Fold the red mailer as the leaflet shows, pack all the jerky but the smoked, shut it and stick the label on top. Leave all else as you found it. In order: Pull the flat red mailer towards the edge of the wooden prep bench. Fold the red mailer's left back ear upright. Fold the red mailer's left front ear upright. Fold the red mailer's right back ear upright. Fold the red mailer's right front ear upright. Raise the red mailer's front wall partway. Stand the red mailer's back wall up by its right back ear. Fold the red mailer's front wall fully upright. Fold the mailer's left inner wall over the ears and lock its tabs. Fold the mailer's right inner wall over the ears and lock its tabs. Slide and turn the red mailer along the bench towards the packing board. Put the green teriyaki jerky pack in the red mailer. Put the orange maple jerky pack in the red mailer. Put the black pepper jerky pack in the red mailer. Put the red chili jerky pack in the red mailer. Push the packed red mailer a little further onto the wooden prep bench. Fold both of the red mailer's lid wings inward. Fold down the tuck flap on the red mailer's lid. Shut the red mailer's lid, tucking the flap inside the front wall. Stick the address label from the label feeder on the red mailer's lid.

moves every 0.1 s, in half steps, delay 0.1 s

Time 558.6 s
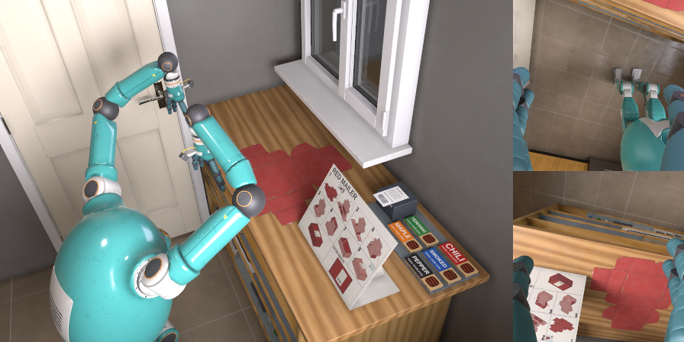C540 R441751551501600501441500581126t500425646i512574647m488574647e475730496 L407750641502600500559499419126t500575645i512426647m488426647e341730630

R500458500e484458490 L500458500e499458489
R502462499e482460486 L500462500e501460488
R503470501e482466486 L501470502e501464488
R504478503499500503500e480470485 L504480503e502468486
R504490505e483480488 L506492504499500503500e505476487
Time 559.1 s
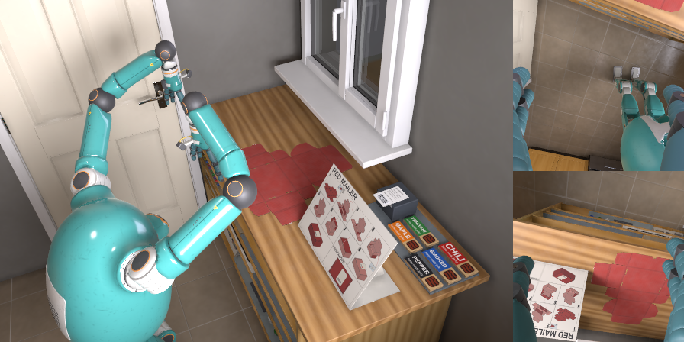C540 R441741551502600500441501581126t500425646i512574647m488574647e470719493 L407740641502600500559499419126t500575645i512426647m488426647e342719627

R507504506499500503500e493494494 L507506506
Re504506503 L506512504499500503500
hold
hold
hold
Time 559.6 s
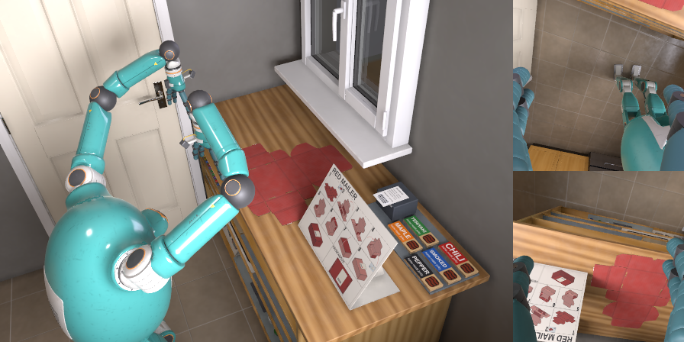C540 R442742552499600499441500581126t500425646i512574647m488574647e468717492 L409741642500600499559499419126t500575645i512426647m488426647e343716626

hold
hold
hold
L498498501
hold
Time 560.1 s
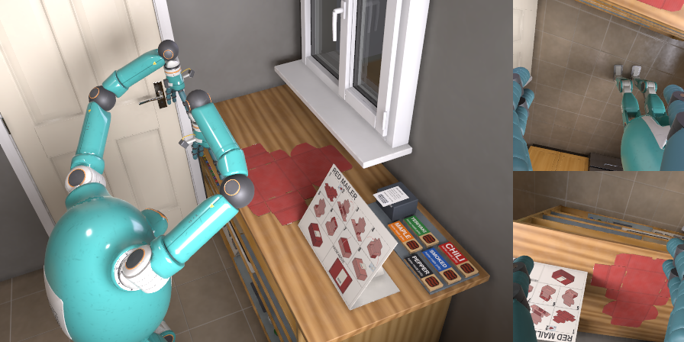C540 R442742552500600499441500581126t500425646i512574647m488574647e468717492 L409741642500600499559499419126t500575645i512426647m488426647e343716626

hold
hold
B500502499
B501505498
B503509496
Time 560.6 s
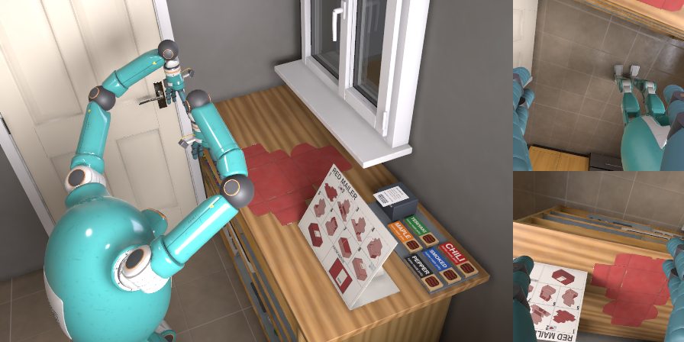C540 R442742552500600499441500581126t500425646i512574647m488574647e468717492 L409741642500600500559499419126t500575645i512426647m488426647e343716626

B504513494
B504517492
R499500503 B505520490
B506523488
B507526487
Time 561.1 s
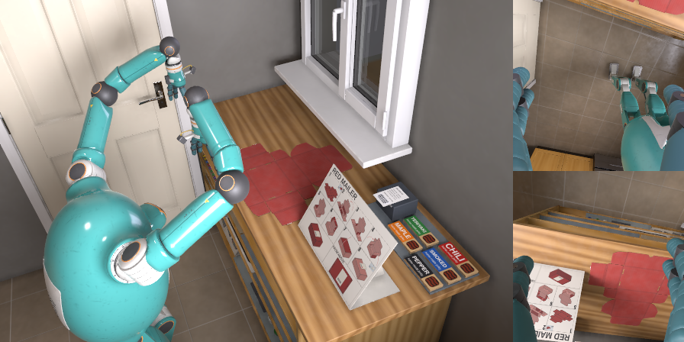C540 R440742558500600499443500582126t500425646i512574647m488574647e465717496 L409741649500600500556499417126t500575645i512426647m488426647e343716634

B508529486
B509531485
B509533484
B509535483
B510537482
